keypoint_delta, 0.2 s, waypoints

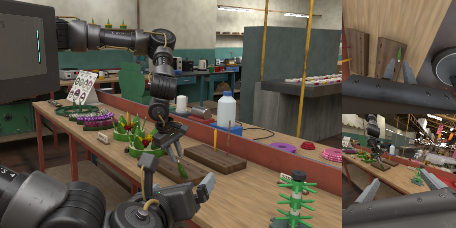R 24 274 565, 37 7 93, 88 -35 -33, 110. L 25 415 1091, 31 93 22, -75 38 -54, 22. Camera 1397, 0 23 97, 100 -1 0

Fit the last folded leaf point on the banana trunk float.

R499500499501500500501500500 L503507500498500501498501502
